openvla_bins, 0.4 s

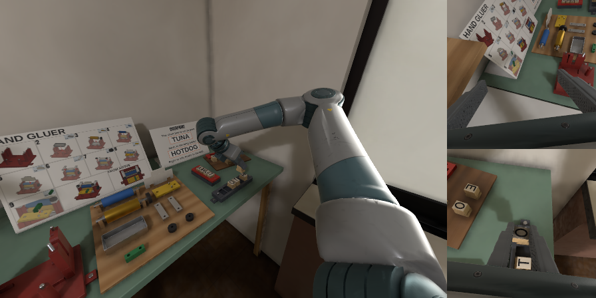R 76 69 671, 49 48 73, 67 32 -67, 27. L -634 48 155, 23 31 92, 93 23 -30, 128. Base. Head -38 25. Camera 435, 0 -90 -43

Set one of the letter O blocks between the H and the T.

125 147 126 128 124 126 0 128 128 128 128 128 128 255 128 128 128 128 128
